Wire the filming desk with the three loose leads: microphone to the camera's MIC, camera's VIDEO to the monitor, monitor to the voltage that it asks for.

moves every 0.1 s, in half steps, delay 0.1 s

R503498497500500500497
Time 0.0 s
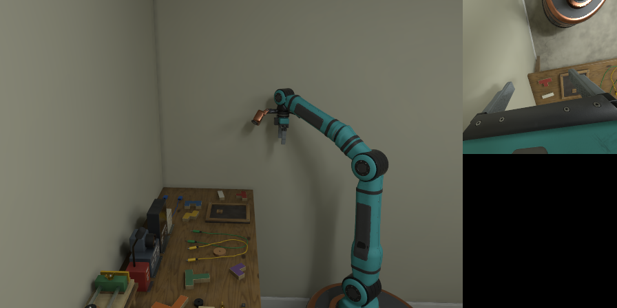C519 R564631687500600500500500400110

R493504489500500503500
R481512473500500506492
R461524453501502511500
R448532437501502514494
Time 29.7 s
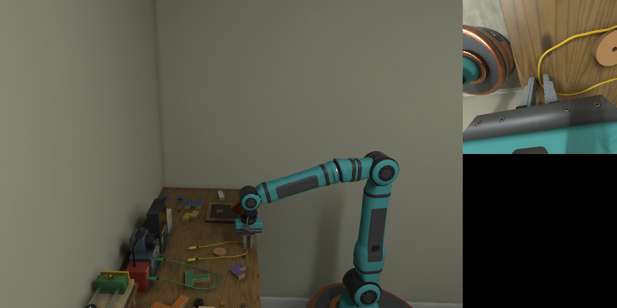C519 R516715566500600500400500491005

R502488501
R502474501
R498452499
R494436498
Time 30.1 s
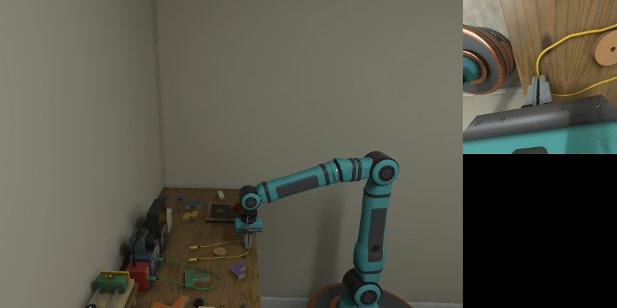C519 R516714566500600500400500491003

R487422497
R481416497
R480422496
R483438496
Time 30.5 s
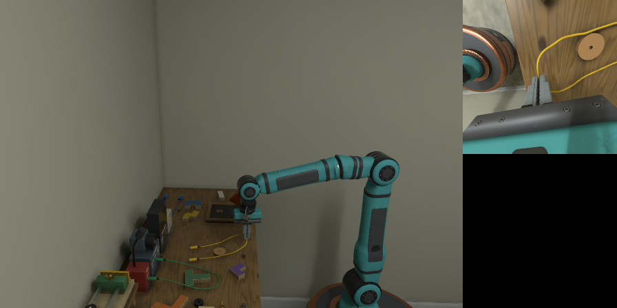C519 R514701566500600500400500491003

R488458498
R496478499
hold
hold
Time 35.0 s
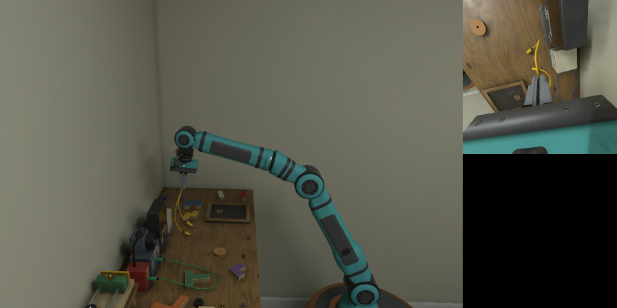C519 R444660596491600500400491503003

R503498500
hold
R518498500
R539498497
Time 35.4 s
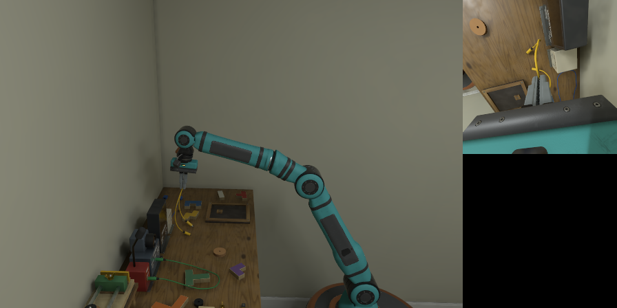C519 R444660596491600500400491503003

R568500497
R589502497
R599512498498500499500
R600522496500500497500
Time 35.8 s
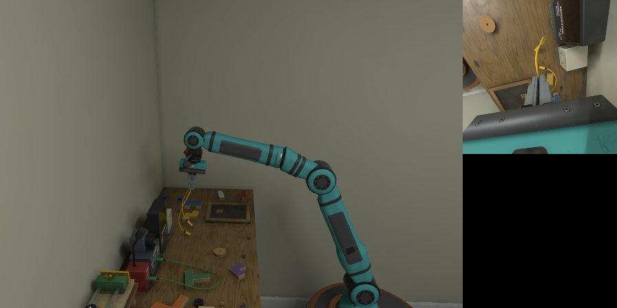C519 R456661596491600500400491503003

R596534495
R590544496501500496500
R586552495500500494500
R582560496499500492500
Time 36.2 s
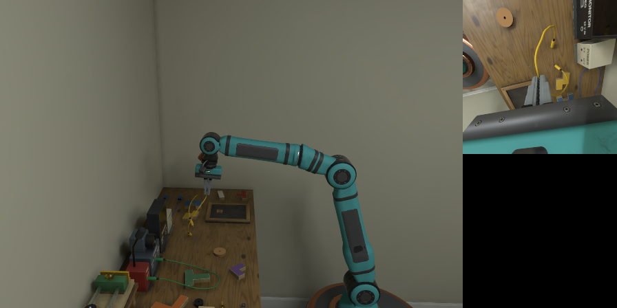C519 R473667595493600500400493504003

R578566498501500493500
R576568497501500493500
R574568497501500493500
R574570497
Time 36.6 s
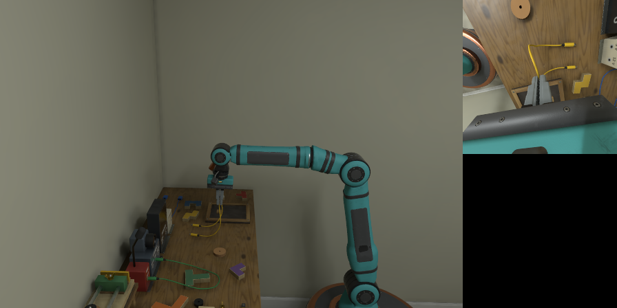C519 R487680595497600500400497504003

R569572499501500496500
R568572497
R565570495
R562568495
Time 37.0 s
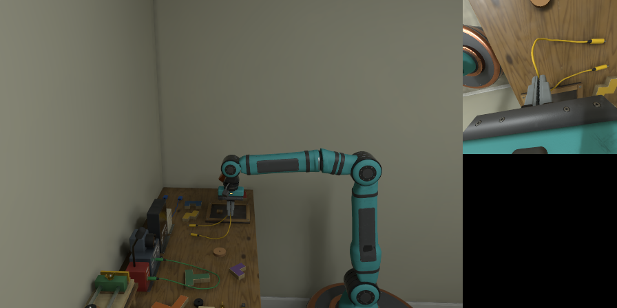C519 R499693594500600500400500504003

R558564494
R554560496
R549556495
R545554494
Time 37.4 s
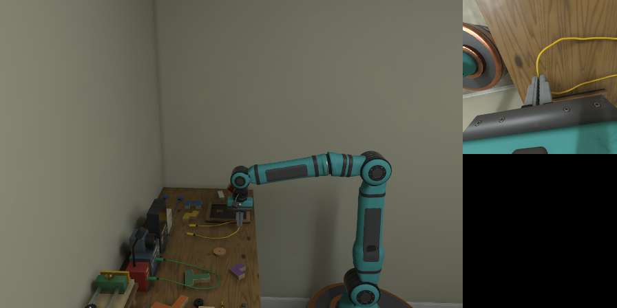C519 R509705593500600500400500504003

R541546493
R536540491
R525526495
hold
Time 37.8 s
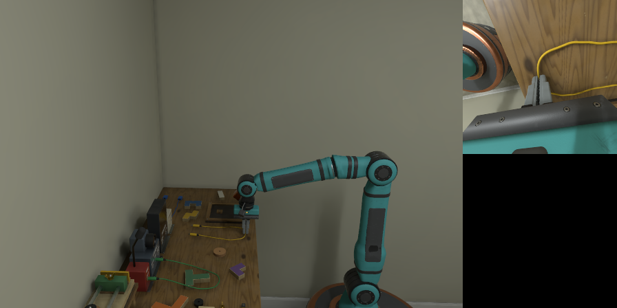C519 R515714592500600500400500504003

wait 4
R501498498
hold
hold
R501496498
hold
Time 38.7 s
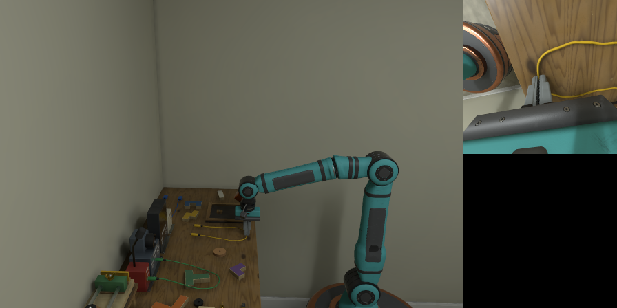C519 R516715592500600500400500504003

hold
hold
R502498501500498500517
R502496501
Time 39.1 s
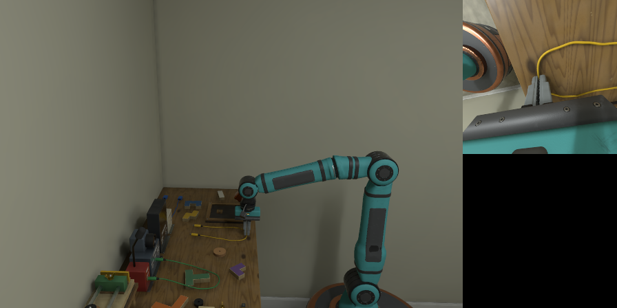C519 R516714592500600500400500504003

R503478500
R500456503
R493430515503502500500
R479420534507502501500
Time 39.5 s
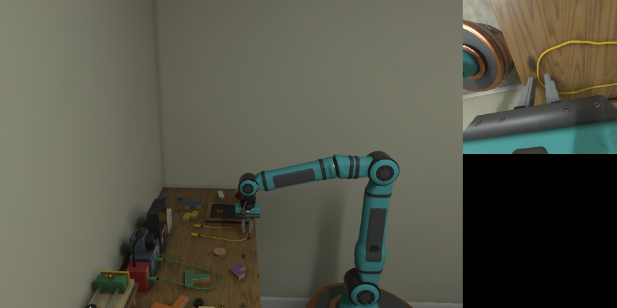C519 R516710592500600500400500503020

R460430563514502499500
R446446585520500498503
R436462600524500499500
R435468605525502498500
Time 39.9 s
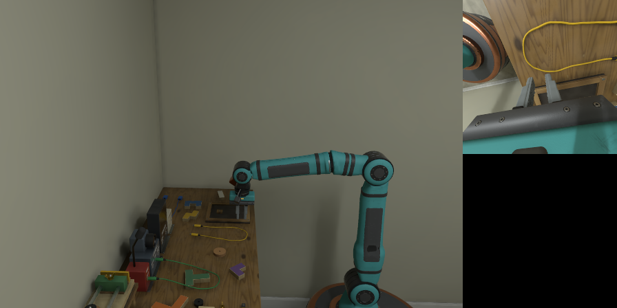C519 R509698603501600509400500504023

R435468605527502499500
R433468606527502499500
R432466605526502501500
R433466606526502501503
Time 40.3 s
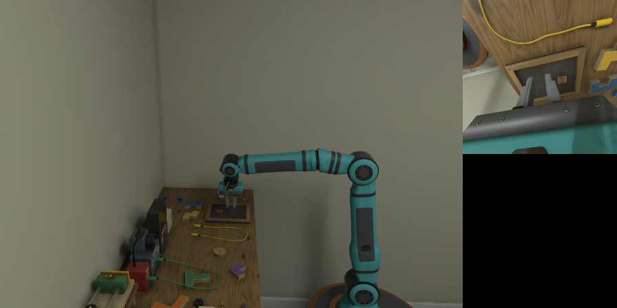C519 R496693622501597524400500505023

R435466605525502498500
R435468605527502499500
R432468605527502499500
R430470603527500499500
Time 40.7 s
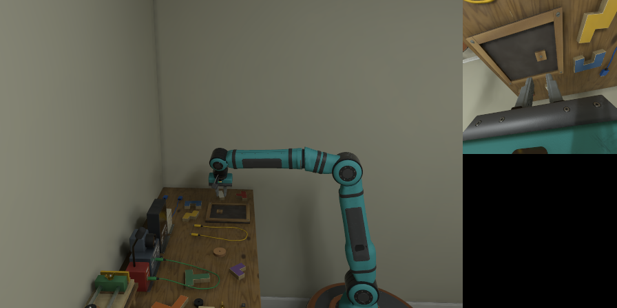C519 R484687641503592538400500506026

R424478598528500498500
R418488593528502498504
R407504581530502499500
R401516570530502499504
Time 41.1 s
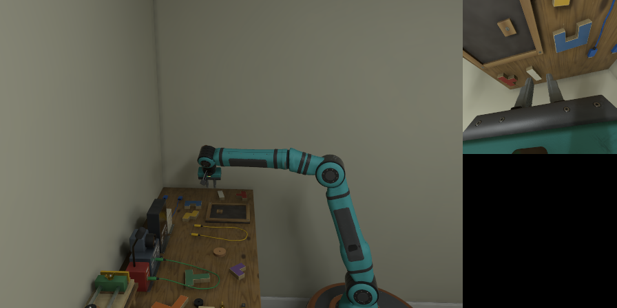C519 R470684658504585552400501507030

R395532555530500499500
R394544544527502499500
R393552533527500499500
R393556530527502499500
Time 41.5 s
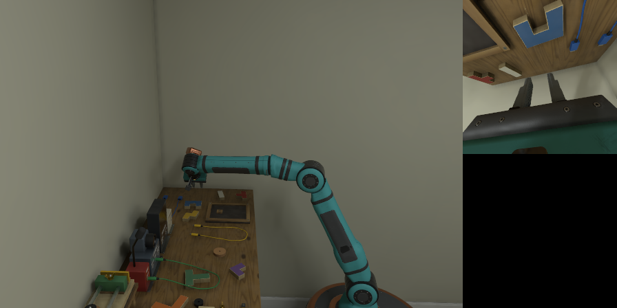C519 R452690668506575566400500508031

R396554527525500498500
R403552525523502498500
R421540519520500498500
R444528513516500500500
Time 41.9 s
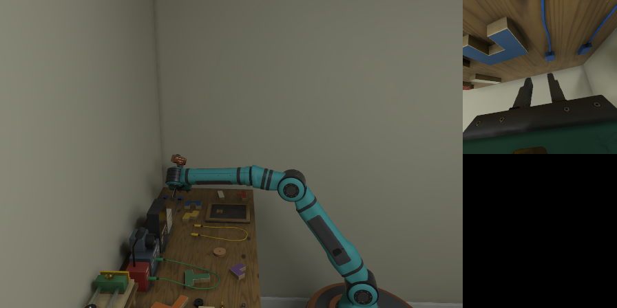C519 R433700673507565576400501509031

R471512507
R490502502
hold
hold
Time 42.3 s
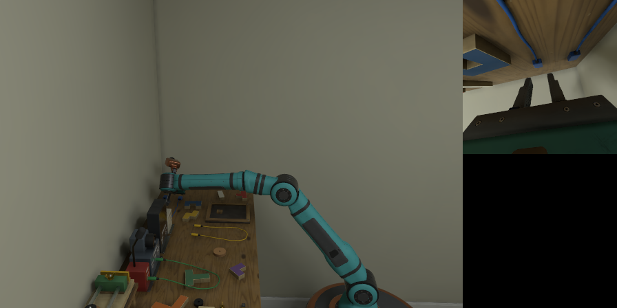C519 R427703675507560579400500509031

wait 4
R503496497
hold
hold
R503508508500502500500
R504522520
R505534528500504500500
R505538528
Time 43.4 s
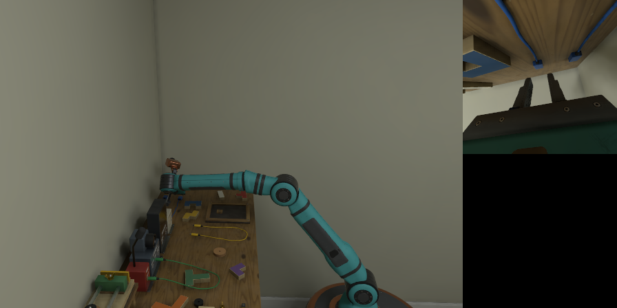C519 R428705676508561579400500510031

R504532520
R502528513
R503516505
R502510501
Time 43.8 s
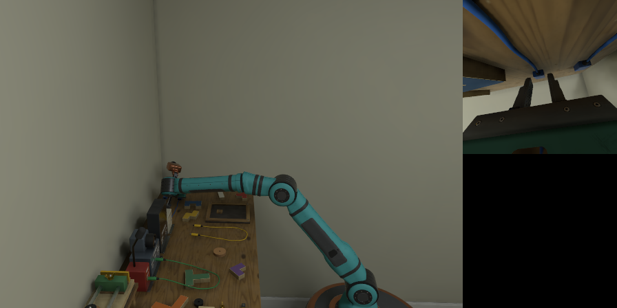C519 R428711681509561579401500511031

hold
hold
hold
hold
R503496497500500500469
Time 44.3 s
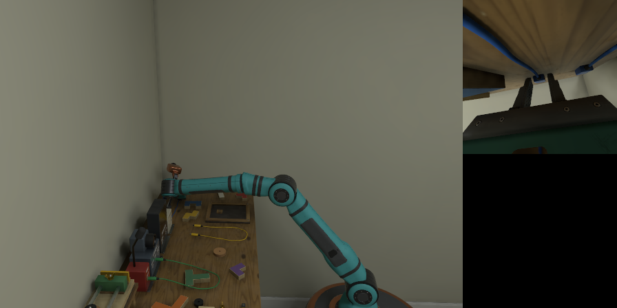C519 R428713681509561579401500511031

hold
hold
R503496500
R503494500
R503478500
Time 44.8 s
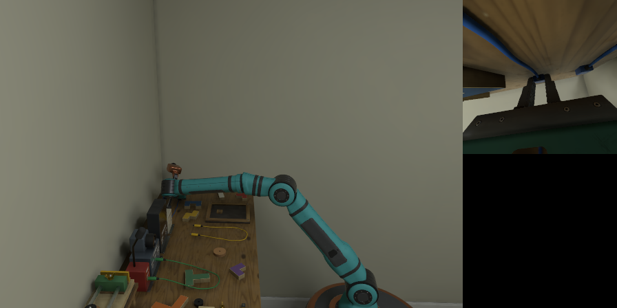C519 R428713681509561579401500511020

R501456498503498500500
R497426500507494501500
R494404500513490500500
R490388502518482500500
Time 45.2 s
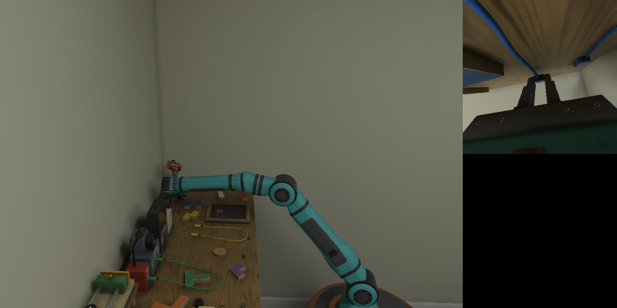C519 R428707681508560580400500510020

R487382502524476499500
R485382505528472501500
R483382504530472502500
R485380505529470503500
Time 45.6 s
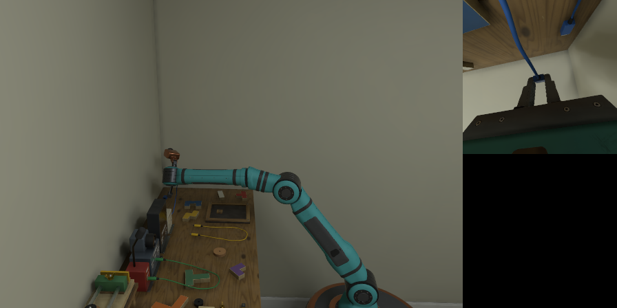C519 R425688682497549587400500497020

R483382504527470505500
R485380505529470506500
R483382504528472508500
R485382503528472508500
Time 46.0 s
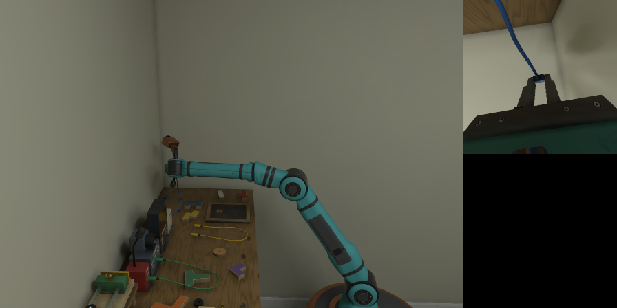C519 R422667683480533592402500479020

R485382503526470509500
R486382504528470511500
R488380505526470512500
R488382505525470514500
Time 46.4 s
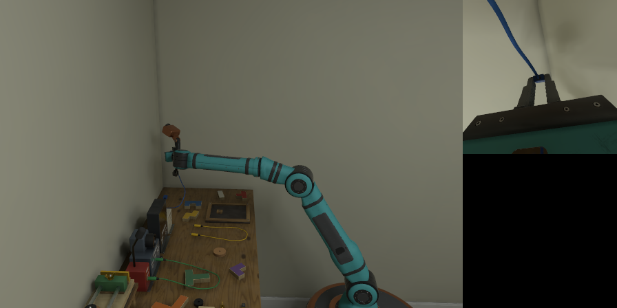C519 R419646684463516591407500462020

R486382504525470514500
R487386502524472515500
R487394502521474515500
R490416502518480513500
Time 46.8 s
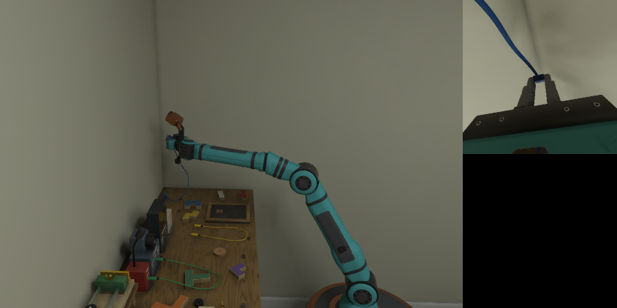C519 R416626685447499585415500447020

R493436502513484509500
R497462497508490506500
hold
hold
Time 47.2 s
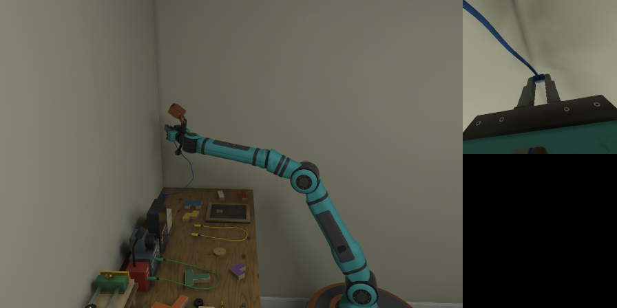C519 R414614686438489578422500438020

hold
hold
R504476498506498505500
R504454498511496509500
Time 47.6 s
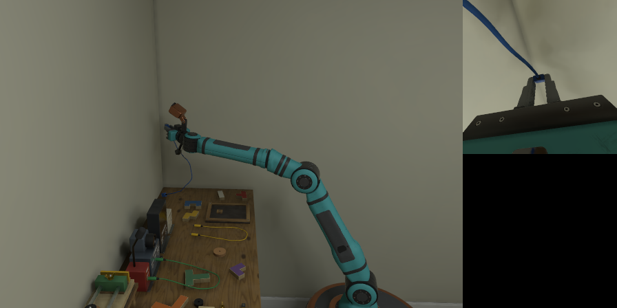C519 R414614686438488577422500437020

R506422500515496513500
R504402498517496514500
R504382495517496514500
R506374492515496513500
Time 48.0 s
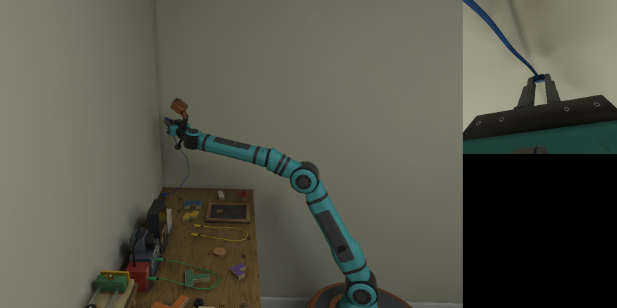C519 R414603686437478575423500436020

R509378487515496513500
R514388478514498512500
R519402469512498510500
R524414460511500509500
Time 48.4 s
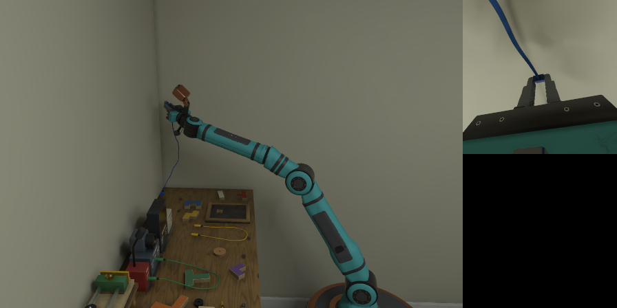C519 R415582685438467571425500434020

R536426449508500506500
R545440438506502505500
R552456426505504504500
R559468416505506504500
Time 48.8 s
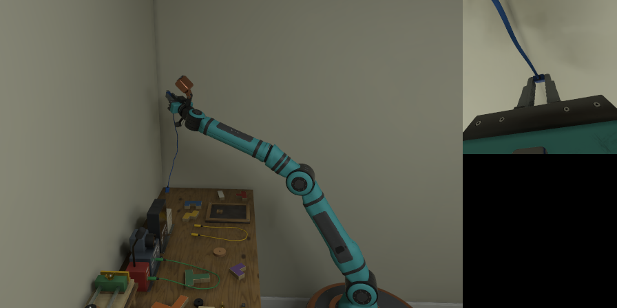C519 R420569677439461569425500434020

R564480407503510503500
R566486401502512501500
R565492395502514501500
R561496392502514501500
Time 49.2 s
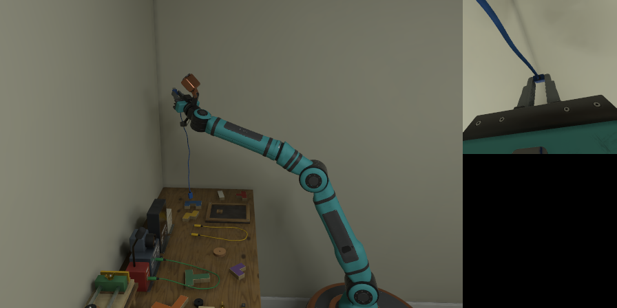C519 R431565661444458571421500438020

R555498386503516503500
R547496383502518501500
R539496381502520501500
R533498378502520501500
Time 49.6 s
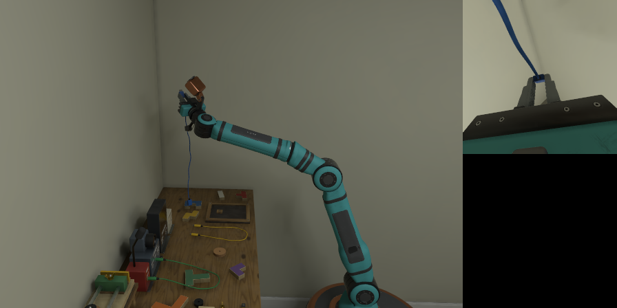C519 R441564642451457576416500446020

R527496376503520503500
R524496376503520503500
R520496375502522501500
R519496377502522501500
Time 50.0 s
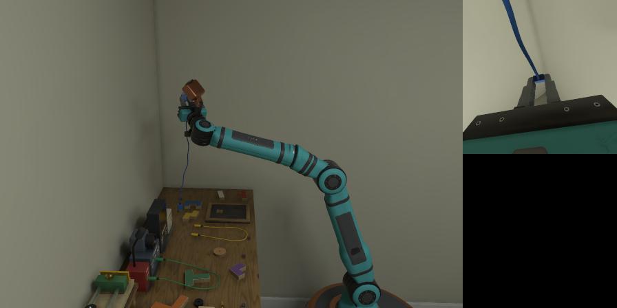C519 R446565620461455581410500456020

R517498378502522501500
R516498380503520500500
R516498382503520500500
R514496385502518501500
